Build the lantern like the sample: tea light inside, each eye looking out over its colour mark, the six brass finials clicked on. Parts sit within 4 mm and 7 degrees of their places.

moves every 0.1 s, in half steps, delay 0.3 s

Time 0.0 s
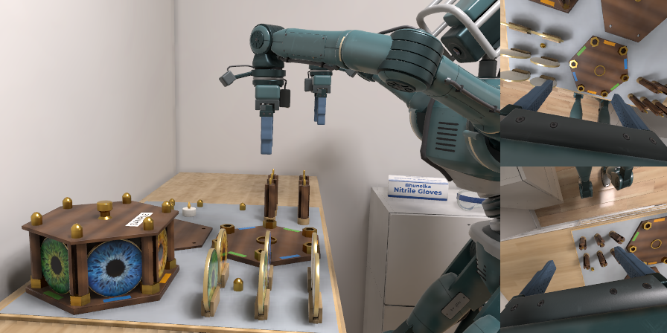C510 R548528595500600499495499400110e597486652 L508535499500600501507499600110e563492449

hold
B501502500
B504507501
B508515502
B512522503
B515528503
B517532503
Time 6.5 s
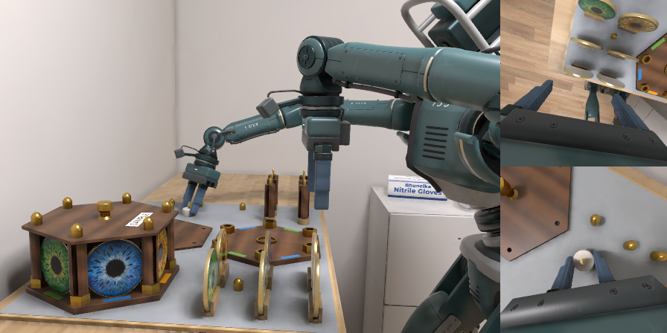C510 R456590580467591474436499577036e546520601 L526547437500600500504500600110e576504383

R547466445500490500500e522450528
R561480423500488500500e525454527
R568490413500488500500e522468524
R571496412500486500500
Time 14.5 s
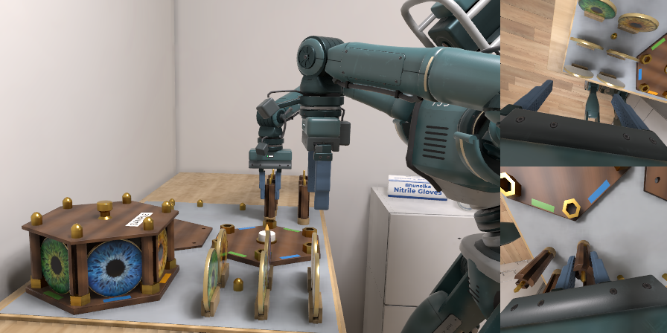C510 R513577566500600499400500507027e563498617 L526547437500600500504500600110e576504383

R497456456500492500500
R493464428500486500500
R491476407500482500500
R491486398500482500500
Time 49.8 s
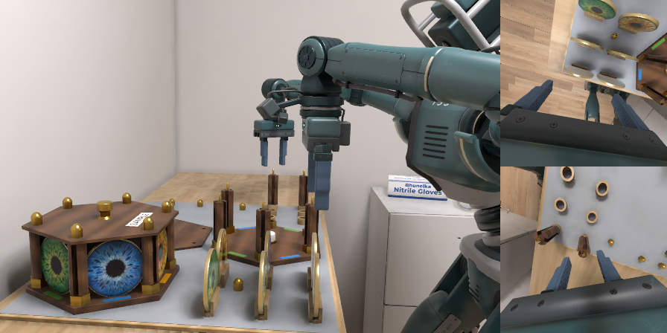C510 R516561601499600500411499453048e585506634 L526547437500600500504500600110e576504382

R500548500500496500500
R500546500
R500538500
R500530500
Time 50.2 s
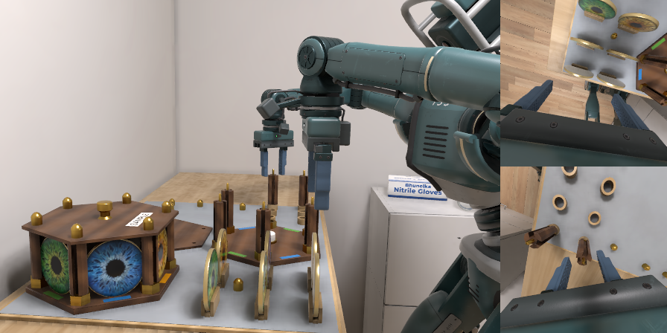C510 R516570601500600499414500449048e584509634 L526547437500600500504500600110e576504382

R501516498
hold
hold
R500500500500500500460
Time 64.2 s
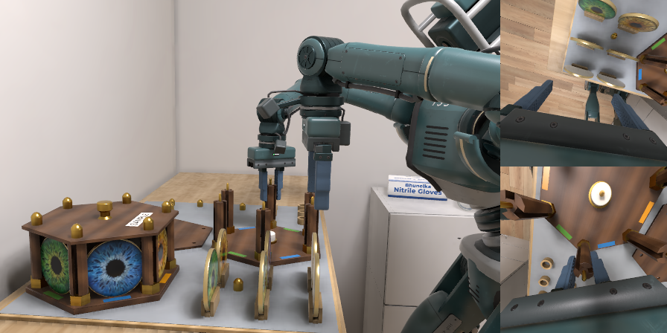C510 R512573544499600499409499458027e553502607 L526547437500600500504500600110e576504383

hold
R500500500
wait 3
R500500500500500500510 L492508512500482500460
R500498500500500500509 L484516524500462500460
R500484500 L478522532500448500460
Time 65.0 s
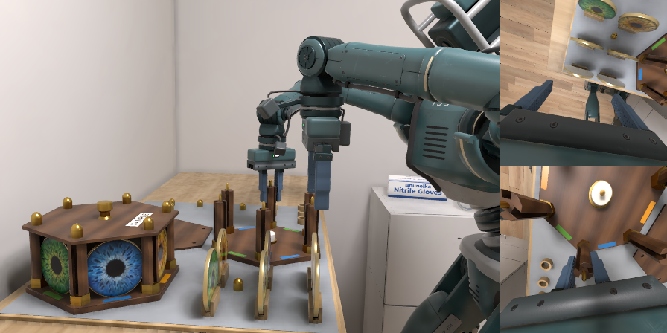C510 R512574544499600499409499458027e553502607 L526547437500600500504500600110e576504383

R500466500 L476522535500440500460
R500446500 L475524539500436500460
R501432503 L475526539500436500460e466486528
R504426511 L475526539500436500460e468484529
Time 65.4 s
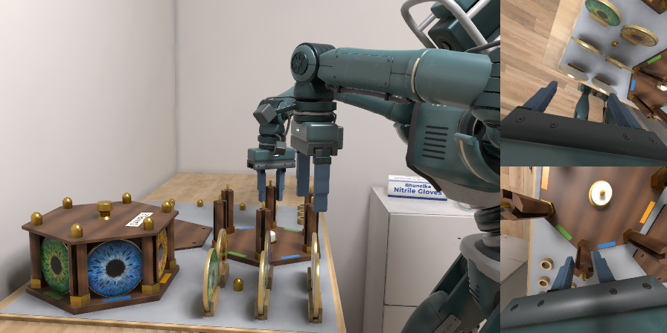C510 R512573544499600500409499458036e553502607 L523549441500600500481500598090e572503385

R510432525 L475524539500436500463
R525450554 L475526539500436500500
R539470581 L473526538502436501500
R548480594e571506570 L475524539501438503500
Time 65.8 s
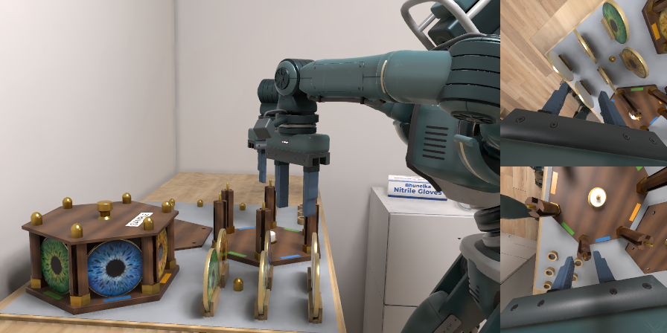C510 R513559545499600500409499458036e556496608 L518555450501600500438501579054e564500391

R549482597e578512569 L476524537499438502500
R549482597499500497500e582522566 L477522533500444500500
R544484592e576526554 L480518528500454500500
R533488569 L489510514500474500500
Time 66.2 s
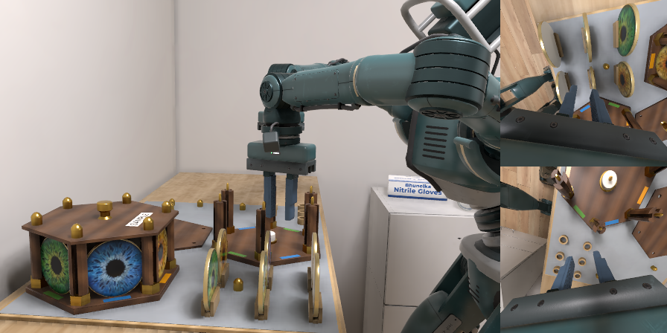C510 R521551563499600499409499458036e572496624 L511561459500600500407500537026e555500400

R522492546
R511496523 L500500500502498501500
hold
L500500500
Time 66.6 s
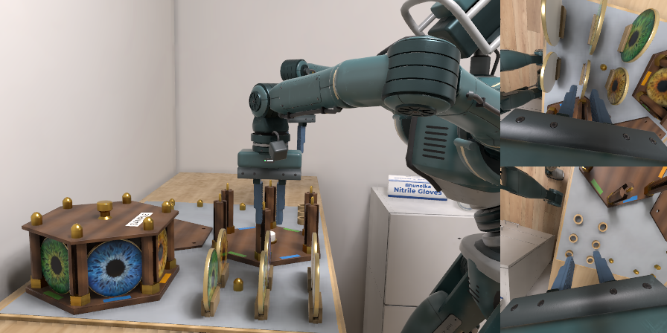C510 R529548580500600498409499458036e585501633 L508564464501600500401501511026e552500404

hold
hold
hold
L500514500
L497528501498502499500
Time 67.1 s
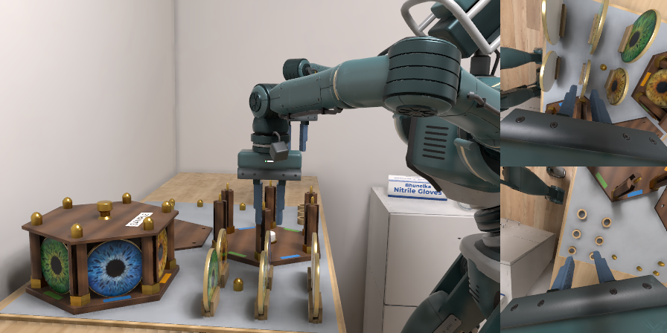C510 R530547582500600499409500458036e586502633 L508564463500600501401500510026e552500403

L497540501
L499544502
L500540500
L500532500e496506503
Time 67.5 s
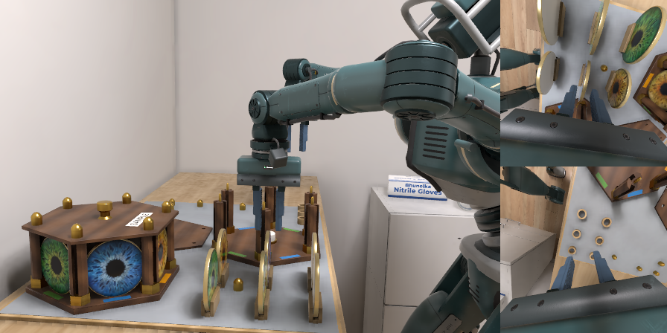C510 R530547582500600499409500458036e585502633 L508569464501600500401501511026e551502404

L500518500
hold
hold
L500500500500500500474
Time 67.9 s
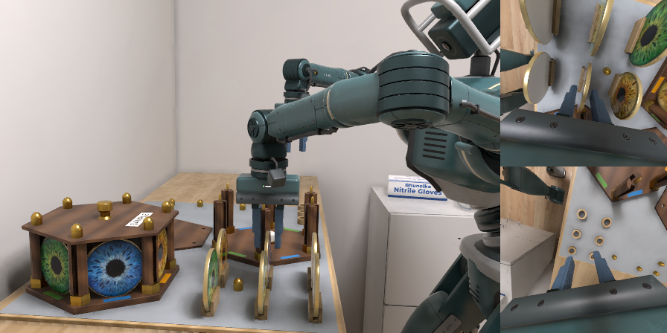C510 R530547582500600499409500458036e585502633 L508576464501600500401501511026e550504405

hold
hold
hold
hold
hold
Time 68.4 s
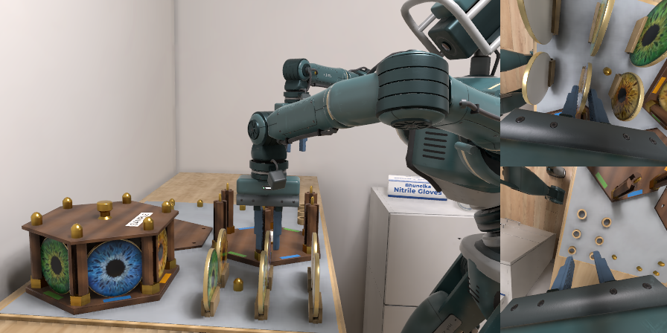C510 R530547582500600499409500458036e585502633 L508576464501600500401501511015e550504405

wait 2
L500484500
L500466500
L502446505500504500500
L506438514500512500500
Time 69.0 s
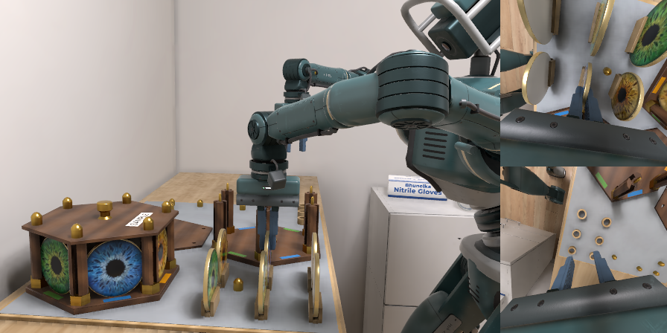C510 R530547582500600499409500458036e585502633 L508576464501600500401501511007e550504405

L513440533500532500500
L520448550500552500500
L524452560500560500500
L525452563500562500500e486474538
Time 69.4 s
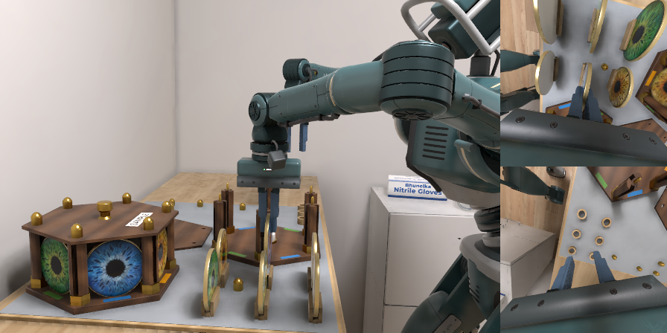C510 R530547582500600499409500458036e585502633 L508566465501600500401501515006e551500405

L525454563500560500500e485474540
L525454563500560500500e485480540
L524456560501560498500e487482540
L522462555500558500500
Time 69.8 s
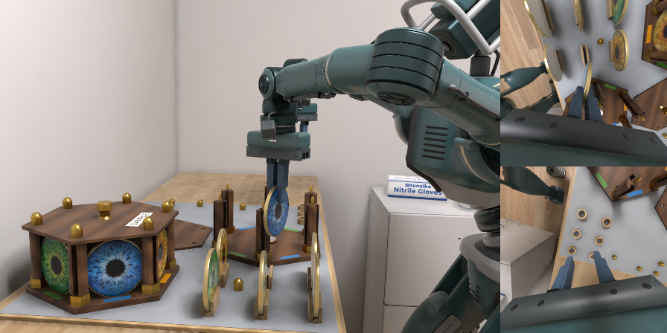C510 R530547582500600499409500458036e585502633 L513555477500600500415501553006e548496411

L519480544500546500500
L512504530500530500500
L505522518503516499500
L503530508
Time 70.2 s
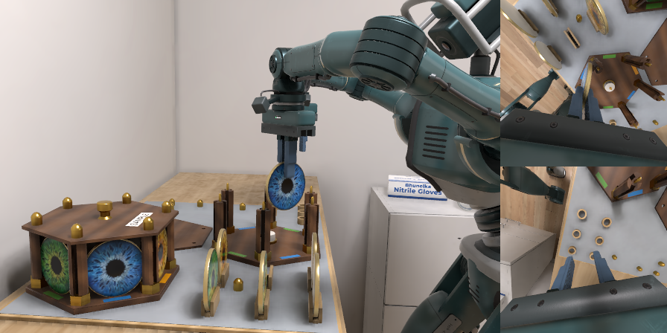C510 R530547582500600499409500458036e585502633 L519545491500600499450501587006e545491422

L502520501500500500500
L500508500
hold
L500500500
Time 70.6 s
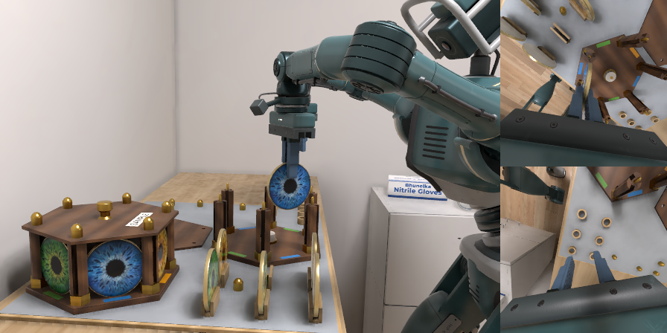C510 R530547582500600499409500458036e585502633 L520549494500600500460500591006e543493423

hold
L500504500
L498512499
L498520499
L500524500
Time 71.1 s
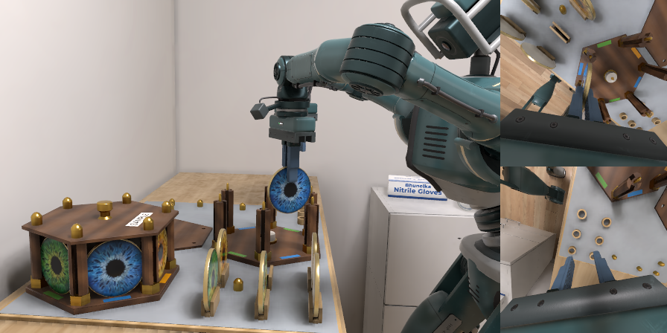C510 R530547582500600499409500458036e585502633 L520550494500600500459500591006e543494423

L500530500
L500538500
L500546500
L500552500
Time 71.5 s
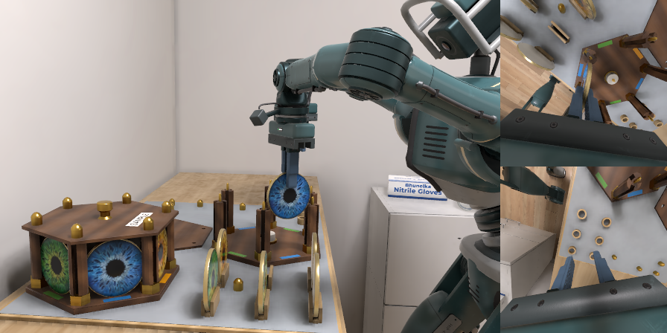C510 R530547582500600499409500458036e585502633 L520555494500600500459500591006e542496423

L502554501e493520501
L500550500e494516504
L500538500
L500526500
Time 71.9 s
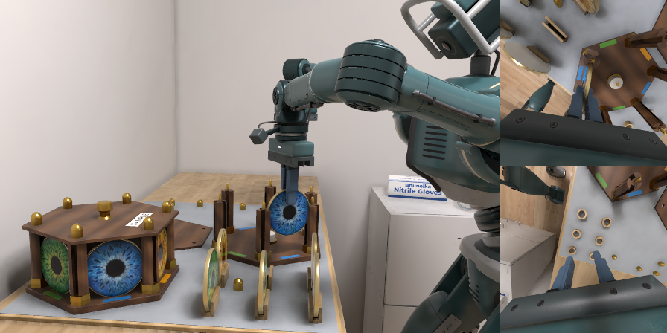C510 R530547582500600499409500458036e585502633 L519564494500600500459500591006e541500423

L500514500
L500504500
hold
hold
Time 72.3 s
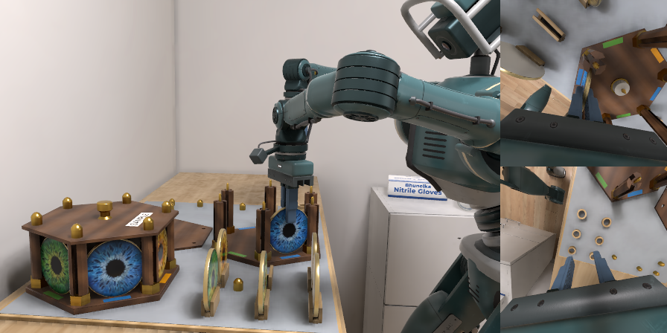C510 R530547582500600499409500458036e585502633 L519572494500600500459500591006e539503424

L500500500500500500511
hold
hold
hold
L500490500
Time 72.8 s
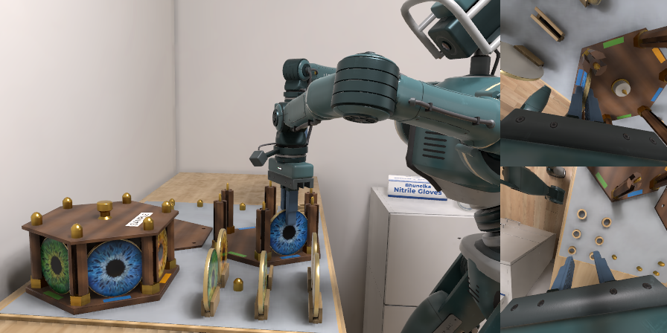C510 R530547582500600499409500458036e585502633 L519573494500600500459500591012e539504424

L500476500
L498456499
L498440499
L487440489500490500509
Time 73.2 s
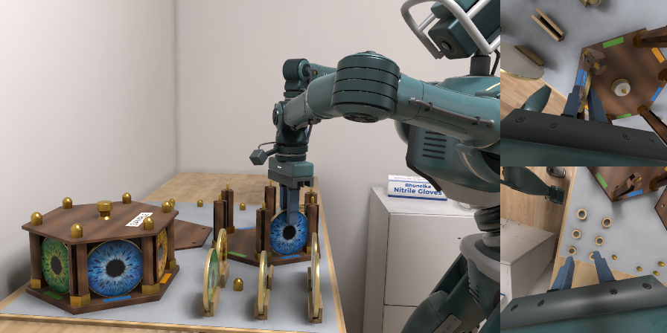C510 R530547582500600499409500458036e585502633 L519572494500600500459500591017e539503424

L470452475500474500500
L453472460500456500500
L440488449500444500500e512492479
L435500442500440500500
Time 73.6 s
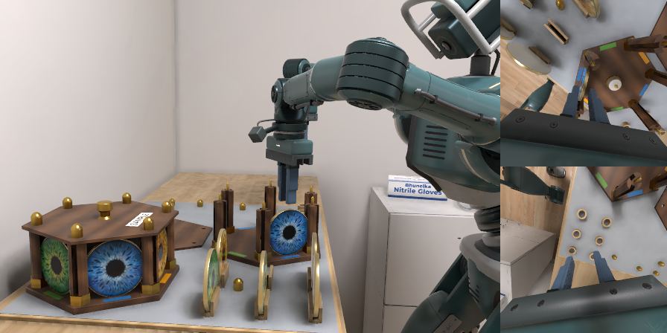C510 R530547582500600499409500458036e585502633 L518560493500600500455500589023e541499423

L433500441500440500500
L432502443500438500500
L430502442500438500500
L436506445498442499500
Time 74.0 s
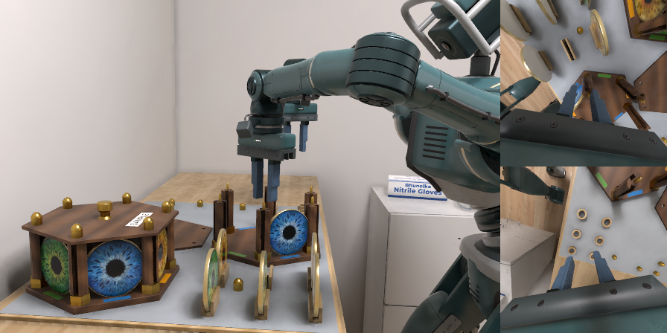C510 R530547582500600499409500458036e585502633 L505557481500600500423500564026e544497418

L444514451500446500500
L459524465499458502500
L476530480499480502500
L492526494
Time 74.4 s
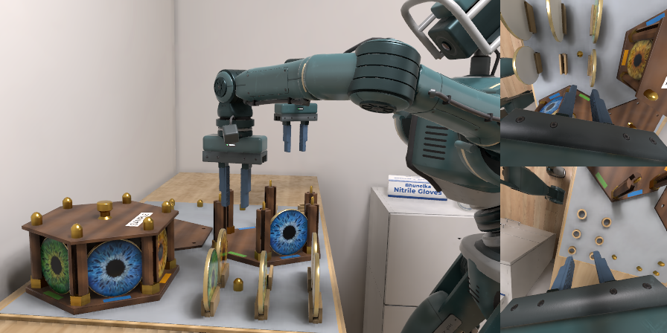C510 R530547582500600499409500458036e585502633 L490559468501600501402501519026e543500417

L498514499
hold
hold
L499514502
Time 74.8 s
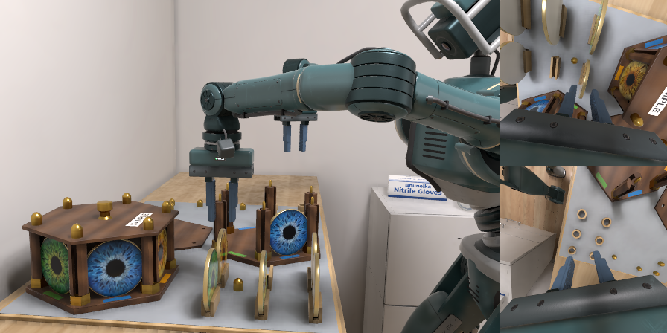C510 R530547582500600499409500458036e585502633 L487564465501600500401501510026e543503416

L499528502e496506503
L500542500e496508503
L500544500e495516502
L502540501
L500532500
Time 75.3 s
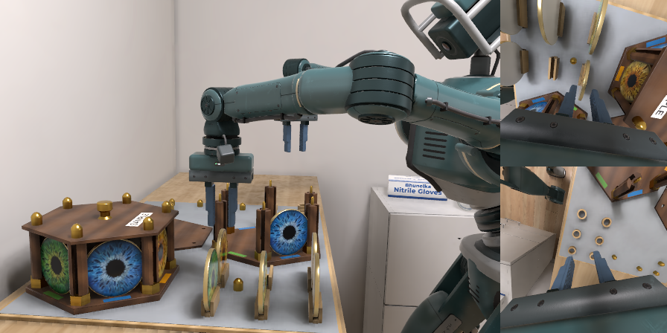C510 R530547582500600499409500458036e585502633 L487567466500600500401500511026e542503417

L500520500
hold
hold
L500498500500500500474
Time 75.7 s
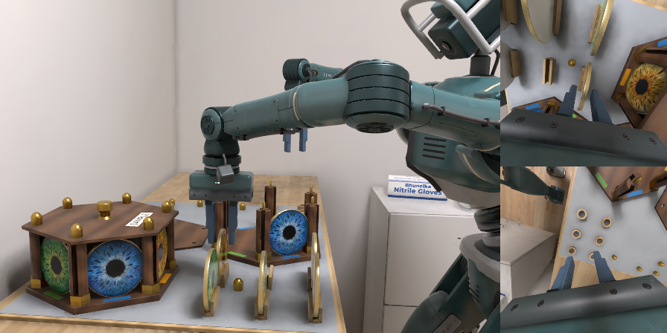C510 R530547582500600499409500458036e585502633 L487576466501600500401501511026e541507417

hold
hold
hold
hold
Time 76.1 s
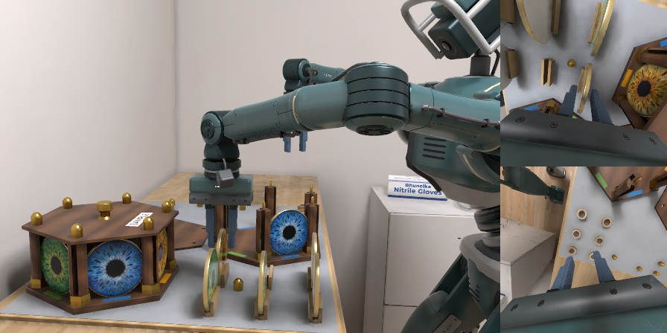C510 R530547582500600499409500458036e585502633 L486576466500600500401500511017e541507417

hold
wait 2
L500482500
L500462500
L500434500
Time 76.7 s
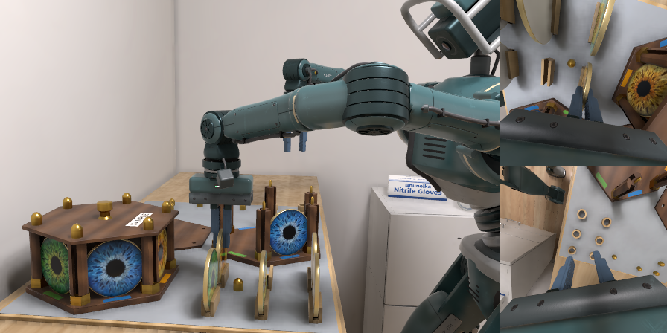C510 R530547582500600499409500458036e585502633 L486576466500600500401500511007e541507417

L500414500
L500398500
L502400501
L508400511
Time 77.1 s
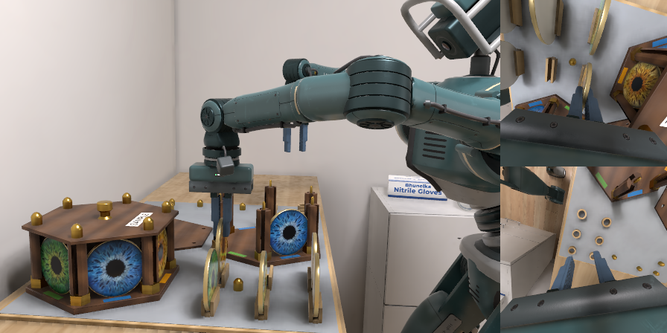C510 R530547582500600499409500458036e585502633 L487566466500600500401500511006e543502417

L521410521e510454516
L544436543e511458514
L563464563e509468513
L572490572
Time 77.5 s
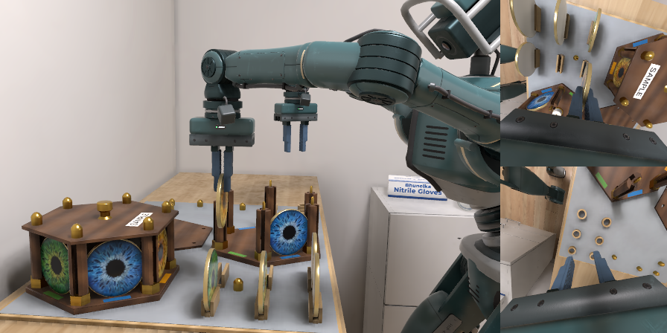C510 R530547582500600499409500458036e585502633 L487547467500600501401500511006e544496418

R500500500 L576504577
L578510577
L576510577
L576510578
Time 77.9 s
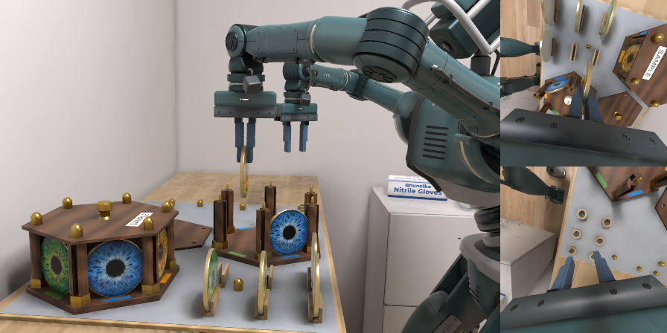C510 R530547582500600499409500458036e585502633 L501538480500600500401500511006e546488422

L576508578e496478545
L575508576
L572512572
L563522563
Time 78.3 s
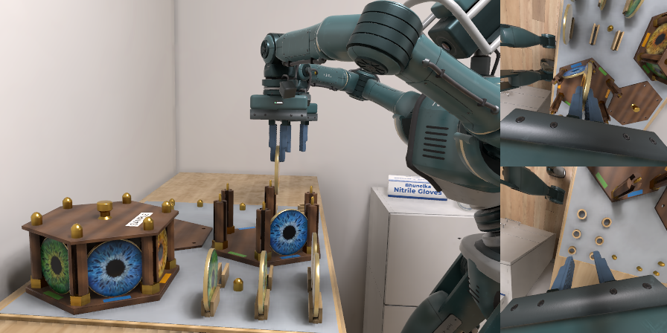C510 R530547582500600499409500458036e585502633 L517540497500600500401500511006e545484430

L548532548
L527538526
L511536510
L502524501
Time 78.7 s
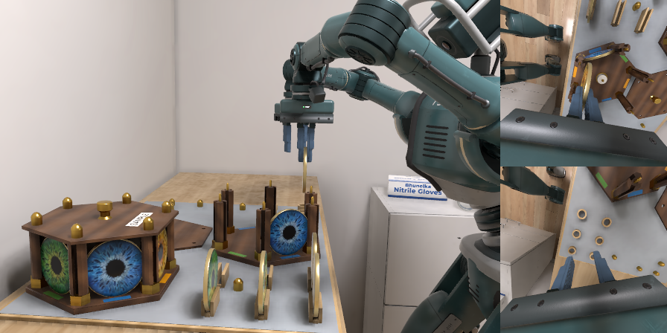C510 R530547582500600499409500458036e585502633 L531544512500600500401500511006e544482440

hold
hold
L500498500
hold
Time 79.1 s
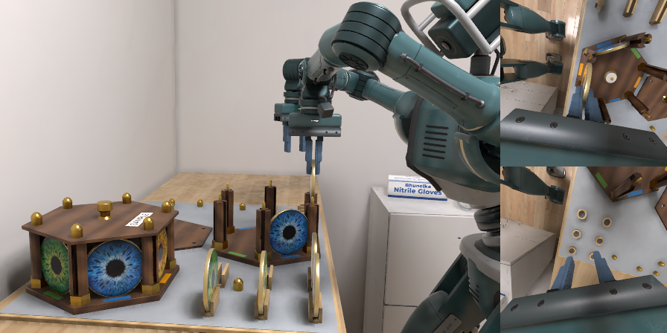C510 R530547582500600499409500458036e585502633 L534550514500600500401500511006e543484441

hold
L499508502
L499518502
L500526500498498499500
L500532500
L500544500500500500500e495512506
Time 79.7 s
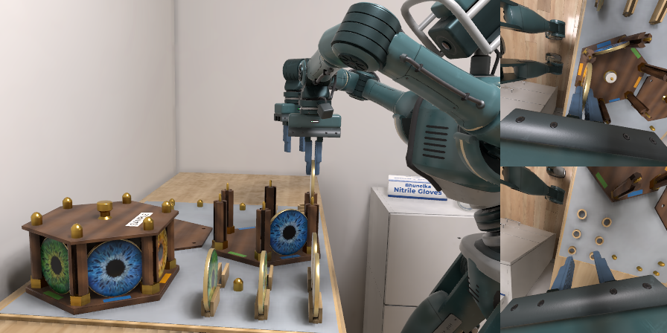C510 R530547582500600499409500458036e585502633 L534551514500600500401500511006e543485441

L500554500
L500562500
L500562500
L500550500
